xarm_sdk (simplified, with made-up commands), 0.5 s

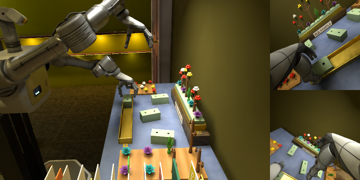R 648 67 380, 0 0 -100, 100 0 0, 104, tips 9 -10 133, 25 112 135, 7 113 135, -11 113 131. L 574 153 58, 1 -2 -100, -100 1 -1, 64, tips 12 -11 134, 26 -91 135, 7 -91 136, -11 -44 71. Base. Camera 640 -918 586, -2 91 -42, 100 0 -5
right.set_servo_cartesian([648.1, 67.2, 380.0, -179.9, 0.1, 90.0])
right.set_gripper_position(850)
right.move_thumb(8.8, -10.0, 133.1)
right.move_index(24.9, 112.2, 134.9)
right.move_middle(6.5, 112.7, 135.3)
right.move_ring(-11.4, 113.1, 131.3)
left.set_servo_cartesian([574.1, 152.7, 57.9, -179.4, -1.4, -90.7])
left.set_gripper_position(521)
left.move_thumb(12.1, -10.9, 134.0)
left.move_index(26.1, -90.7, 135.4)
left.move_middle(6.9, -90.6, 135.5)
left.move_ring(-11.2, -43.7, 71.1)
base.move(0.0, 0.0, 0.0)

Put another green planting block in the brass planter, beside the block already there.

right.set_servo_cartesian([648.0, 67.4, 379.9, -179.9, 0.1, 90.0])
left.set_servo_cartesian([613.4, 155.7, 84.9, -179.7, -0.9, -108.8])
left.set_gripper_position(544)
left.move_thumb(12.2, -9.7, 134.0)
left.move_index(26.0, -92.1, 135.4)
left.move_middle(6.9, -91.7, 135.6)
left.move_ring(-11.2, -43.7, 71.2)
base.move(-0.1, 0.1, 0.0)
